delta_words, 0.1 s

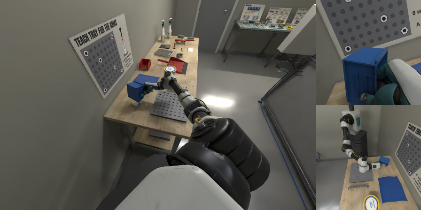R -121 541 545, -65 50 -57, -74 -22 64, 0, tips 15 41 124, 21 55 125, 3 50 125, -13 47 122, -28 49 110. Base. Head -43 50. Camera 1542, 0 77 64, 100 0 0

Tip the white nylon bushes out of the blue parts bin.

R right 7 up 2 away 21 tipaway 9 ccw 1 tipright 5t496531483i499477488m502490495r501497499l500500500 B500500500
